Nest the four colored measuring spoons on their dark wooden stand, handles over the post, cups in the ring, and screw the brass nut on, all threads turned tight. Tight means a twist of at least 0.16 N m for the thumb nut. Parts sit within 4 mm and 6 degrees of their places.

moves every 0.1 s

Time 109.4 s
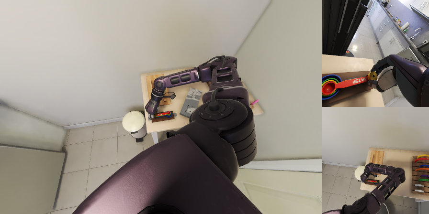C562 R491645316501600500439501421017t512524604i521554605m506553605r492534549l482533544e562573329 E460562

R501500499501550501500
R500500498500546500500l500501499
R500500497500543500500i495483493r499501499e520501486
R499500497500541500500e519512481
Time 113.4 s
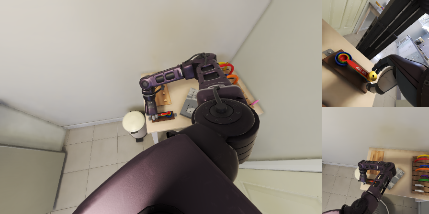C562 R491645316499600500518500402033t513516604i520562605m505562605r492534556l482533550e544574335 E460562

hold
R501500499500500499500
hold
hold
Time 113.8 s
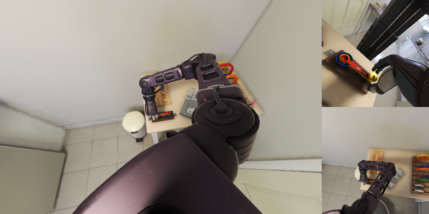C562 R491645316500600500519500402033t513516604i520562605m505562605r492534556l482533550e543574335 E460562

Rt500504500i500495500m500496500
Rm500495500
Ri500495500m500495500
Rt500503500i500495500m500495500
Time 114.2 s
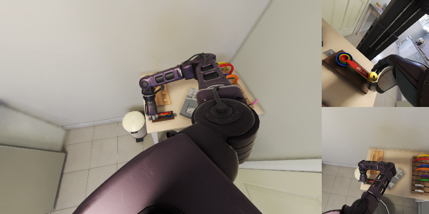C562 R491645316500600500519500402025t513520604i520557605m505557605r492534556l482533550e543574335 E460562

Rt499503500i500495500m500495500
Rt499503500i500499500m500498500
Rt500503501m500501500
Rt501504500i500495499m500497499
Rt502516495i499488497m500490496r500500498l500500498
Rt503526489i498483494m499484493
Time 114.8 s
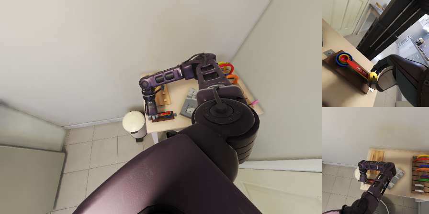C562 R491645316500600500519500402019t513523604i521555606m505555605r492534555l482533549e543574335 E460562

R499500499500503500500t503529487i497482493m499484492r500500497l501500498
R499500499500521500500t503530487i496481493m499483493l501500498e515493499
R500500499500542500500r500500498
R500499499501556500500m501485494r500500498l500500498
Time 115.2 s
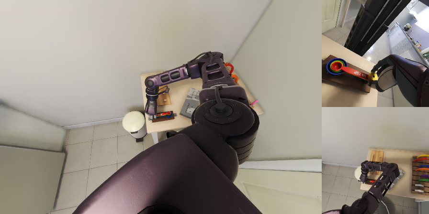C562 R492645316500600500491500400017t513524604i519555606m503552605r492533552l483533547e549572334 E460562

R500499499500556500500r500500498l500500498
R500499499500539501500
R500500499500517501500m501486493r500500498l500500498
R500500499500504500500
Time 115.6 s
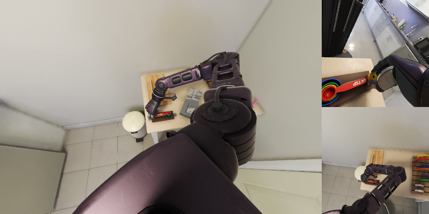C562 R491645316499600500440500420017t513523604i518554606m505553605r492533550l482533545e560570331 E460562

hold
Rt501524491i500484495m499488495r500501498l500501499
R500500499500507500500t501522492i500486495m499490495
R500500499500523500500t501523491i499485495m499489495
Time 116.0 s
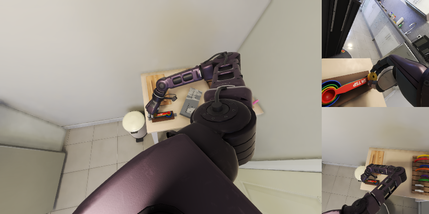C562 R491645316500600500437500422017t513523604i521554606m505553605r492534548l482534544e561570331 E460562

R500500499500529500500t502525490m499488494r500501499l500501499e515491495
R500499499500518500500t503526489i496485494m499487494
R499499499t506529487i496483493m499485493
R499500499500501500500t507528489i497483494r499501499
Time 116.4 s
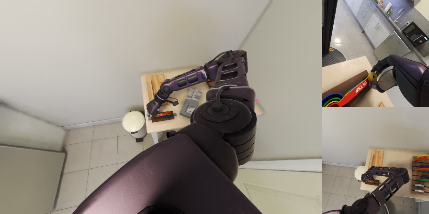C562 R491645316500600500419500441017t510524604i520553606m504553605r492535547l482535543e565567329 E460562

Rt506521492i498487495m500489495l500501500
Rm501490496
Rt504518494i497489497m501492497r500501500
Rt501507498i499496499m500497499r501500500
Rt499500500i501501500m499500500l500499500
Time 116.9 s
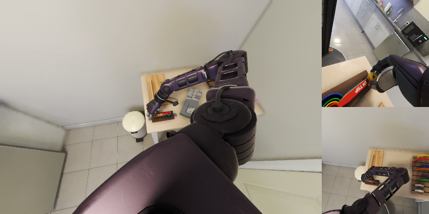C562 R491645316500600500419499441019t511522604i521554606m504553605r492536547l481536543e565567329 E460562

Rt499498500i501503500m499503500r500499500
Rt500496500i501505500m499504500
Rt501493500i500509500m500509500r500498502l501499503
Rt501494500i499506499m501507499r500499505
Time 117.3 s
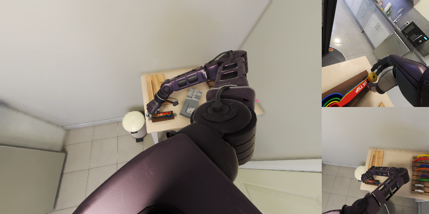C562 R491645316500600500419500441028t511518604i522559606m504558606r492534547l481534543e565567329 E460562

Rt501498500r500499504l501499505
R499499499i499500500m501501500r500500503
Rt501501500r500501503
Rr500501503l500500501
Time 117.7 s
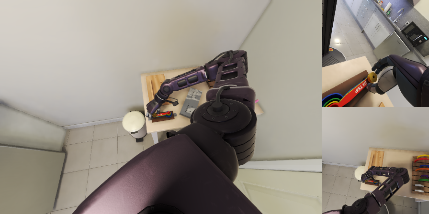C562 R491645316500600500419500441034t512516604i520562606m505563605r492534553l482533548e565567329 E460562

Rl500500501
Rr500500502l500500501
Rl500500501
R500500499501491500500
R500501499501472500500
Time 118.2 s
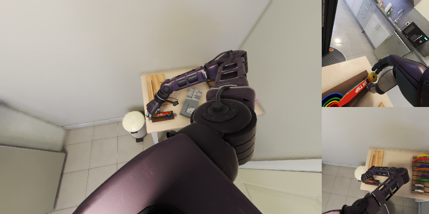C562 R491645316500600500421500438033t512516604i520562606m505562605r492534555l482533549e564567330 E460562

R499501500500457500500
R498501500500450499500
R498500500500458500500
R499499499500476500500
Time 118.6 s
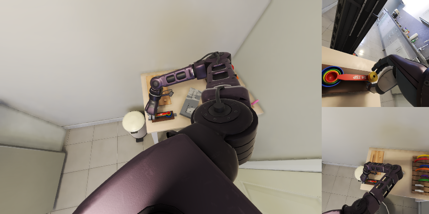C562 R491646316499600500471500404033t512516604i520562606m505562605r492534555l482533549e554572333 E460562

hold
hold
hold
Rt500504500i500494500m500495500l500499501
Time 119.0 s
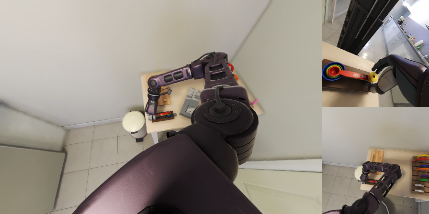C562 R491645316499600500477500403033t512516604i520562606m505562605r492534555l482533549e552572334 E460562

hold
Rt500504500i499494500m500495500
Rt500504501i499494500m500495500
Rt500503500m500495500
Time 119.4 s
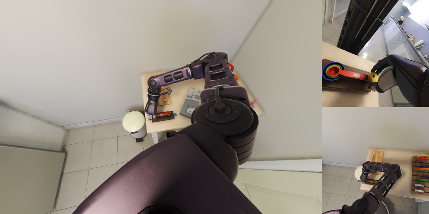C562 R491645316499600500477500403023t513521604i520556606m505557605r492534555l482532550e552572334 E460562

Rt500504500i500499499m500495500
Rt500501500i500497499m500499500
Rt501512497i499491498m500495498r500500499l501501499
Rt502522493i498486496m500490495r500500497l501500498
Rt502524492i498485496m500489495
R499500500500502500500t503523492i498485495m500489495l501500498
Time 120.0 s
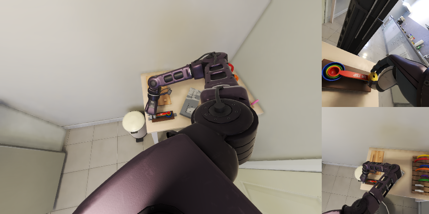C562 R491645316499600500477500403018t512523604i520554606m505554605r492534553l483533549e552572334 E460562

R499500499500520500500r500500498l501500498
R500500499500538500500r500500498e527489493
R500500499500534500500t503524491m499488495r500500498l500500498
Rt504526490i496485495r500500498l500500498
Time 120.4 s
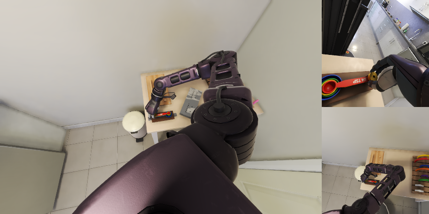C562 R491645316499600500444500417017t512524604i521553606m505554605r492534551l483533547e559569332 E460562

R499500499500504500500t505529488i496483494m499486494r499500498l500500498
Rt505523492i497486495m500489495r499500498l500500498
Rr500501498
R500500499500510500500l500501499
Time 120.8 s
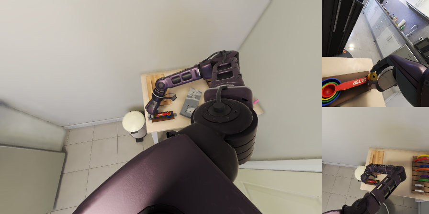C562 R491645316499600500441500419017t513523605i521553606m505553605r492534549l482533544e560569331 E460562

R500501500501531499500r500501499
R500501500501545499500
R500500499500546500500t503525490i497485494r499501499l500501499
R500500499499542501500t504528489i496483494m499488495e522504485
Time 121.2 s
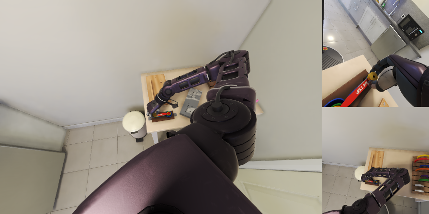C562 R491645316501600501409501458017t512523605i521553606m505553605r492535548l482534543e567567329 E460562

R500500499500532501500t505530486i496482493m499486493
R500499499500518501500t507532485m499485493l500501500
R499500500t507531486
Rt508531486
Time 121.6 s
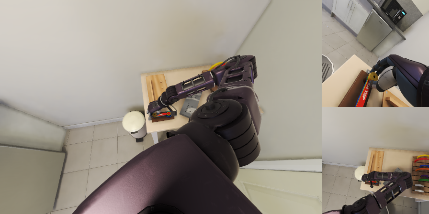C562 R491645316500600500401500486016t511524604i521553606m504553605r491536547l482535543e571569325 E460562

hold
R499500499501503499500
R499500499501516499500e507510491
R499500499500531499500i496481492
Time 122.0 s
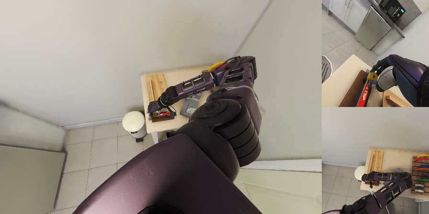C562 R491645316501600500400501494016t511524604i521553606m503553605r491536547l482535543e572570324 E460562

R499500499500542500500
R499500499500550500500
R499499500501548501500
R499499500501530501500
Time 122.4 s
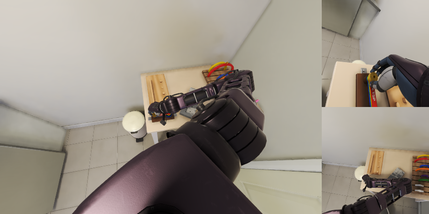C562 R491645316500600500415501553015t507524604i521553606m503552605r491536547l482535543e574580318 E460562

R499499500501512500500t513531485
hold
hold
R499500499500517500500t515531485i496481492
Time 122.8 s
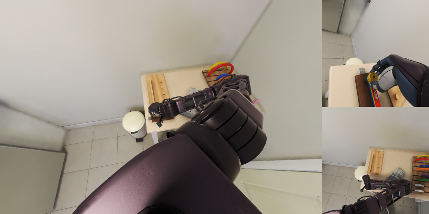C562 R491645316500600500421500561015t507525604i521553606m503552605r491536547l482535543e573583317 E460562

R499500499500531500500
R499499499500526500500
hold
hold
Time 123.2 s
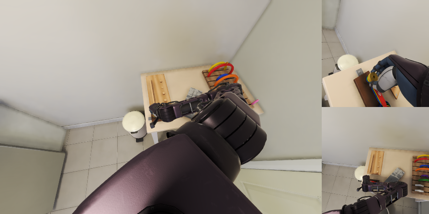C562 R491645316500600500442500581016t508524604i519553606m503552605r491536547l482535543e571590313 E460562

R499500499500501500500
Rt515532485m501487494
hold
Rt509517495i499490497m501493497
Rt499500500i500499500m499500500
Rt500498500i500502500m499502500
Rt500496500i499504500m499504500
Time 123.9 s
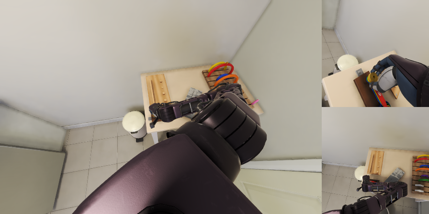C562 R491645316500600500442500582019t506522604i520554606m504554605r491536547l482535543e570590313 E460562

Rt503492500i500509500m500509500r500500501l500500501
Rt505492500i500509499m501510500r500499504l500498504
Rt504496500i501505499m501505500r500499503l500499503
Rt503500500m501501500r500499505l501498504
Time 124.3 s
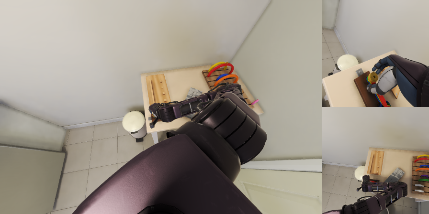C562 R491645316500600500442500582036t511514604i519563605m504563605r491535550l481534546e570591313 E460562

R499499500500489500500m501499500r500500503l501499503
R499500499500468499500r500501503l501499503
R500500500500452499500r500500502
R501500499500446500500l500500501
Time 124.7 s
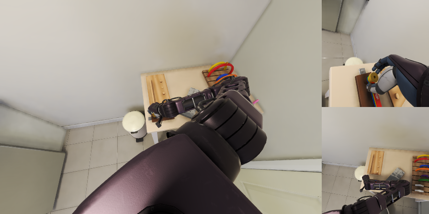C562 R491646316501600500417501555034t512516604i520563605m505562605r491535554l482533549e574582317 E460562

R500499500499448500500l500500501
R499499500499453500500r500499501
R498499500500457501500
R499499500500460501500e487483516
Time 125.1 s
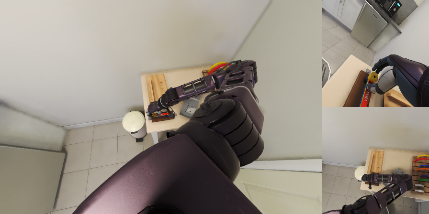C562 R491645315501600500400501492034t512516604i520563605m505562605r491534555l482533550e573571323 E460562

R499499501500462501500
R499499501500461500500
R499500498499455500500
R499499497499449500500
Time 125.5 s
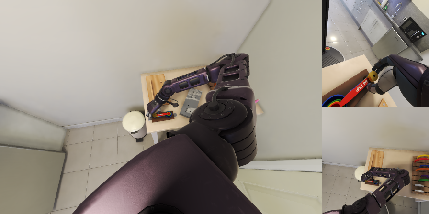C562 R492646316500600501420501440034t512516604i520563605m505562605r491534555l482533550e566569328 E460562

R498499498499445500500
R498499499500447500500
R499499499500464500500
R499499499500484500500
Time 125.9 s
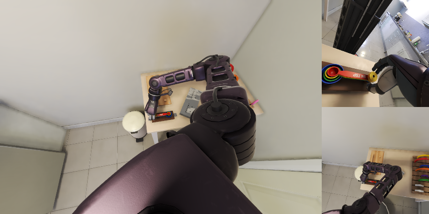C562 R491645316499600500474500403034t512516604i520563605m505562605r491534555l482533550e554574332 E460562

hold
hold
R500500499
hold
Rt500504500i500496500m500495500
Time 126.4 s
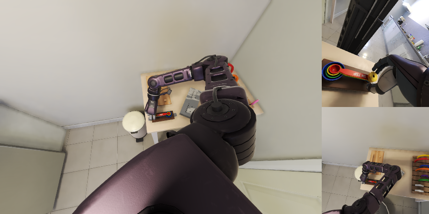C562 R491645316499600500477500403034t512516604i520563605m505562605r491534555l482533550e553574332 E460562

hold
Rt500504500i500496500m500495500
Rt500504500i500496500m500495500
Ri500496500m500495500
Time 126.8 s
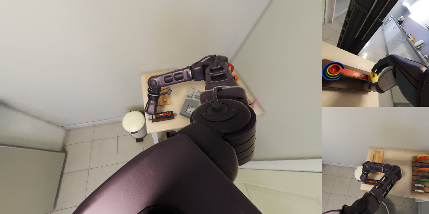C562 R491645316500600500477500403024t512520604i520558605m505556605r491534555l482533550e553574332 E460562

Rt500503500i500496500m500495500
Rt500504500i500496500m500500499
Ri500499500m500497499
Rt502516495i499493498m500491496r500500498l501500498
Rt503526490i498488496m499486494
R500500499500510500500t503521492i498490496m499489495r500500497
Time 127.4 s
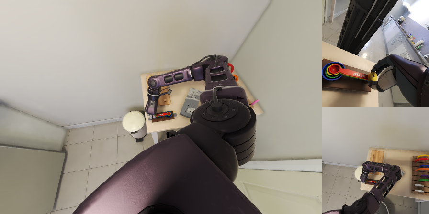C562 R491645316500600500477500403018t512524604i520555605m505554605r491534554l482533549e553574332 E460562

R500500498500530500500t503521492i498489496m500489495l501500498e521491495
R500499498500538500500t504523491i498488496m500489495r500500498
R500499499500526500500t507526490i498487496m500487495r500500498l501500498
Rt508528488m499485494r500500498l500500498
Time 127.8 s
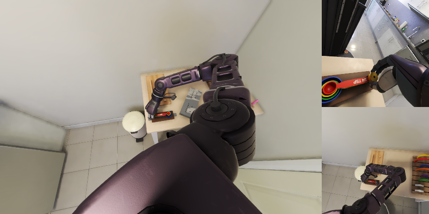C562 R491645316500600500442500419017t507524603i520553604m505554605r492534551l483533547e560571330 E460562

Rt510528488m499484493r500500498
Rt511528488r500500498l500500498
R498499500500502500500r500501498l500501498
R498500500500515500500
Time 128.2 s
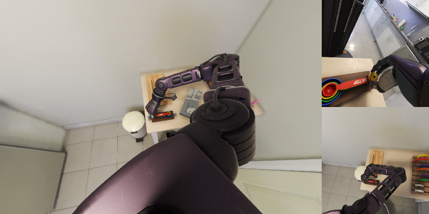C562 R491645316500600500440500420016t508525603i520553605m504554605r492534549l482533544e561571330 E460562

R498500499501529500500
R499499499501526500500t512528488i497487495r500501499l500501499
R500499498
Rt514527488i497485494m501488494
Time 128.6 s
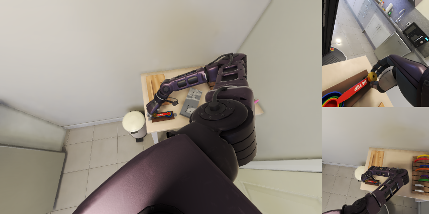C562 R491645316500600500420500440014t507526603i520554605m504551604r492535548l482534543e566569328 E460562

hold
Rt515528487r500501499l500501500
R501499498500507500500
R501500498500522500500
